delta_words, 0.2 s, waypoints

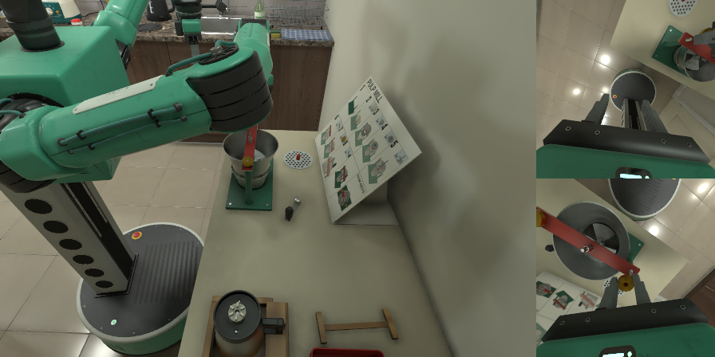R -32 409 736, -1 100 -1, -65 0 76, 27. L -214 312 857, -1 100 -1, 24 -1 -97, 60. Base. Camera 624, 1 68 73, 100 -2 0

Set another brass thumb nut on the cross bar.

R left 7 down 9 away 9 ccw 3 close 27 L right 0 tipaway 0 B500500500
